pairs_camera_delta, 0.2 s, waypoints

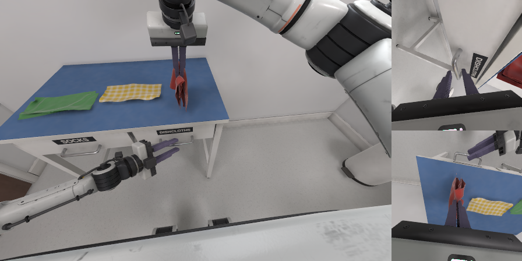R -55 -193 443, -10 29 95, -99 9 -13, 4. L -88 62 569, 65 -28 70, -7 -95 -32, 32. Base. Head -7 52. Camera 1149, 0 -62 -78

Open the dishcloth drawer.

R: position x=+0 y=+0 z=+0 grip=+1 | L: position x=+6 y=-3 z=+6 | head pan=+0.1 tilt=+0.0
